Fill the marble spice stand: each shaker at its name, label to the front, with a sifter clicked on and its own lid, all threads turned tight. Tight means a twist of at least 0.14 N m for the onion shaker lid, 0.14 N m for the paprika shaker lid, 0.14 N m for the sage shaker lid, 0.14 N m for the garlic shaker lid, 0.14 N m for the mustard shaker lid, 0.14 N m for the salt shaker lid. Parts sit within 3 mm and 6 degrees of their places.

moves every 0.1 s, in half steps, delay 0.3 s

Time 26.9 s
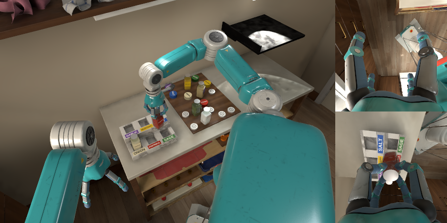C548 R476673399501600500469500405027t500480622i520500622m500520622r479500622e536616437 L447640314500600501537499593126t500573623i573500623m500427623r427500623e454598243

R500542498500508500500i469503480m501469480r532503479
R502524500i469503480m501469480r532503479
R502510498i469503480m501469480r532503479
R502502498i469503480m501469480r532503479
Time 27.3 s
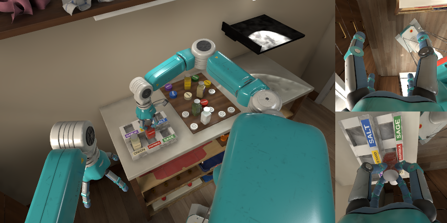C548 R470686395500600500452500412027t500480622i520500622m500520622r479500622e531622434 L447640314501600501537499593126t500573623i573500623m500427623r427500623e454598243

R502498500i469503480m501469480r532503479
Ri469503480m501469480r532503479
Ri469503480m501469480r532503479
Ri469503480m501469480r532503479
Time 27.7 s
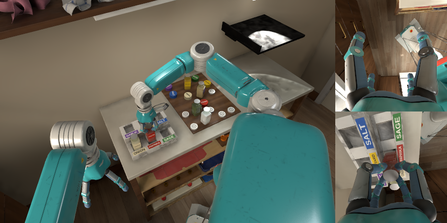C548 R470688395500600500452500412027t500480622i520500622m500520622r479500622e531623434 L447640314501600501537499593126t500573623i573500623m500427623r427500623e454598243

Ri469503480m501469480r532503479
Ri469503480m501469480r532503479
Ri469503480m501469480r532503479
Ri469503480m501469480r532503479
Ri469503480m501469480r532503479
R502500500i469503480m501469480r532503479
R502502502i469503480m501469480r532503479
R502504500i469504480m501469480r532503479
R502506500i469504480m501469480r532504479
R502508498i469504480m501469480r532504479
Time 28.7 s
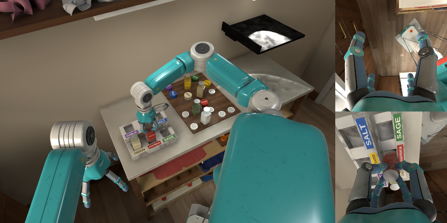C548 R470689395500600500452500412027t500480622i520500622m500520622r479500622e531623434 L447640314501600501537499593126t500573623i573500623m500427623r427500623e454598243

R500506498i469504480m501468480r532504479
R500506498i469504480m501468480r532504479
R502506500i469504480m501468480r532504479
R502506500i469504480m501468480r532504479
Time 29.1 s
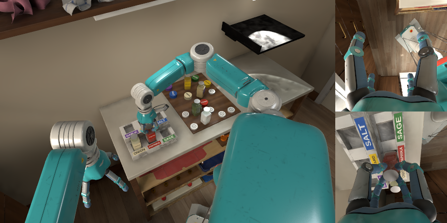C548 R470691395500600500452500412027t500480622i520500622m500520622r479500622e531625434 L447640314501600501537499593126t500573623i573500623m500427623r427500623e454598243

R502506500i469504480m501468479r532504479
R502506498i469504480m501468479r532504479
R502506498i469504480m501468479r532504479
R502506498i469504480m501468479r532504479
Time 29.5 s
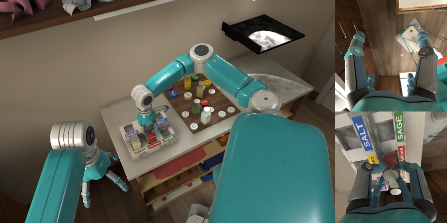C548 R470693396500600500452500412027t500480622i520500622m500520622r479500622e531625434 L447640314501600501537499593126t500573623i573500623m500427623r427500623e454598243

R502506500i469504480m501468479r532504479
R500506500i469504480m501468479r532504479
R500506498i469504480m501468479r532504479
Ri469504480m501468479r532504479
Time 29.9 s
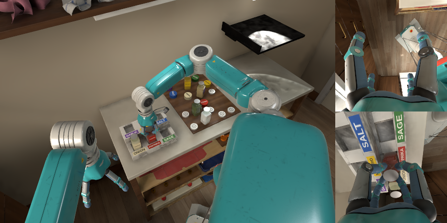C548 R470695395500600500452500412027t500480622i520500622m500520622r479500622e530627434 L447640314501600501537499593126t500573623i573500623m500427623r427500623e454598243

R502496500t500522487i469504480m501468479r532504479
R502496500i469504480m501468479r532504479
Ri469504480m501468479r532504479
Ri469504480m501468479r532504479
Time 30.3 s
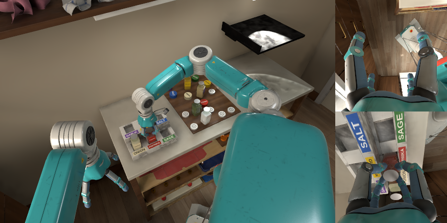C548 R470696395500600500452500412027t500480622i520500622m500520622r479500622e530627434 L447640314501600501537499593126t500573623i573500623m500427623r427500623e454598243

Ri469504480m501468479r532504479
Ri469504480m501468479r532504479
Rt500518490i474502485m501473484r527502484
Rt500507497i489502496m501489496r511502496
Rt500499500i501500500m500501500r499500500
Rt500498500i502500500m500502500r498500500
Rt500497500i503500500m500503500r497500500
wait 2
R502498498
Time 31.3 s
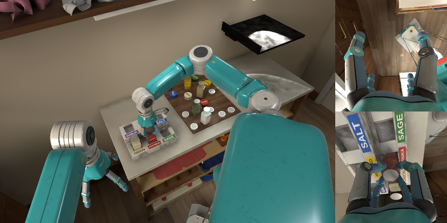C548 R470696396500600500452500412033t500477623i522500623m500523622r476500623e530627434 L447640314501600501537499593126t500573623i573500623m500427623r427500623e454598243

R502496498t500498500i503500500m500503500r498500500
R502484498t500496500i505500500m500505500r496500500
R502466500t500497500m500504500r497500500
R511446508502490502500t500497500i505500500m500504500r496500500
R524436518500474500500t500498500
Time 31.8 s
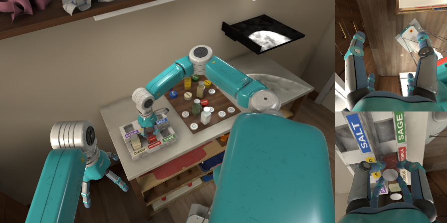C548 R470696395500600500452500412037t500474623i524500623m500525623r474500623e530627434 L447640314501600501537499593126t500573623i573500623m500427623r427500623e454598243

R548444533500458500500
R569460551500442500500
R587474565500430498500
R598482573498422498500
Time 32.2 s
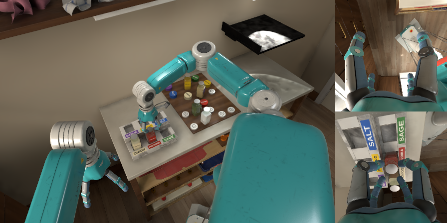C548 R472687397500600500460500408044t500471623i529500623m500529623r471500623e534622436 L447640314501600501537499593126t500573623i573500623m500427623r427500623e454598243

R602488576498418500500
R604490578500418500500
R604494578500418498500
R602498576500418498500
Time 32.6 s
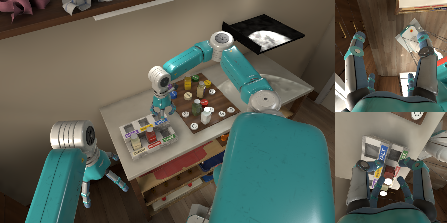C548 R489681411500600500508500400046t500470623i530500623m500530623r470500623e554618445 L447640314501600501537499593126t500573623i573500623m500427623r427500623e454598243

R594504573500422500500
R585512565498430500500
R569520553500446498500
R553528538500464500500
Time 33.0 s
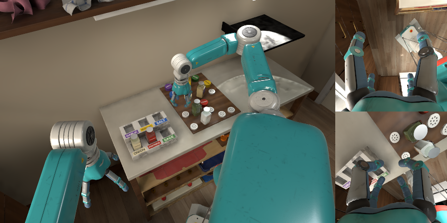C548 R514680430500600500568500427046t500470623i530500623m500530623r470500623e587614446 L447640314501600501537499593126t500573623i573500623m500427623r427500623e454598243

R531526523500480500500
R515518510
R504510503
R502504500
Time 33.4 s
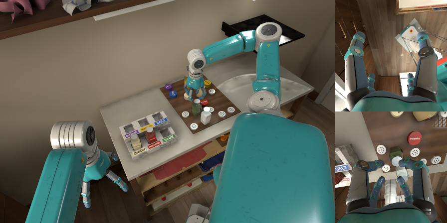C548 R526684440500600500588500453046t500470623i530500623m500530623r470500623e597612444 L447640314501600501537499593126t500573623i573500623m500427623r427500623e454598243

hold
R500500500
hold
hold
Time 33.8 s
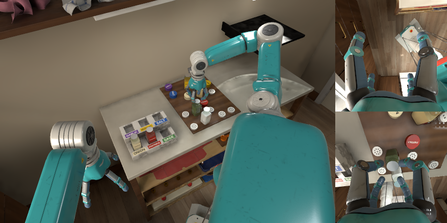C548 R528687441500600500590500456046t500470623i530500623m500530623r470500623e598612444 L447640314501600501537499593126t500573623i573500623m500427623r427500623e454598243

R502496498
hold
hold
hold
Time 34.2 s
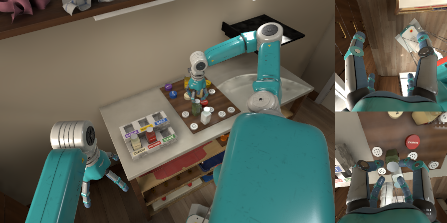C548 R528688441500600500590500456046t500470623i530500623m500530623r470500623e598612444 L447640314501600501537499593126t500573623i573500623m500427623r427500623e454598243

R504512499
R508528499
R508536499
R506536499
R504526499
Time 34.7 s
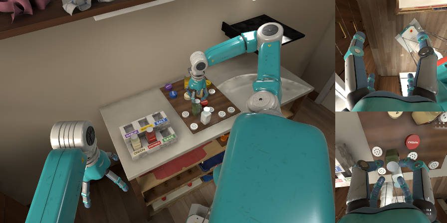C548 R528690441500600500590500456046t500470623i530500623m500530623r470500623e598612444 L447640314501600501537499593126t500573623i573500623m500427623r427500623e454598243

R502514498
R502504500
R500500500
hold
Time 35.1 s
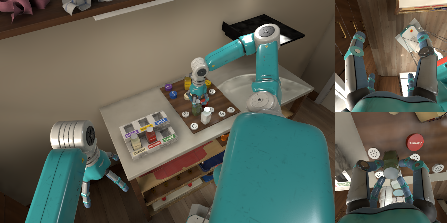C548 R529696441500600500590500456046t500470623i530500623m500530623r470500623e597614444 L447640314501600501537499593126t500573623i573500623m500427623r427500623e454598243

Rt500503500i496500500m500497500r504500500
Rt500504500m500496500
Rt500504500i496500500r504500500
Rt500504500i496500500m500496500r504500500
Rt500504500i496500500m500496500r504500500
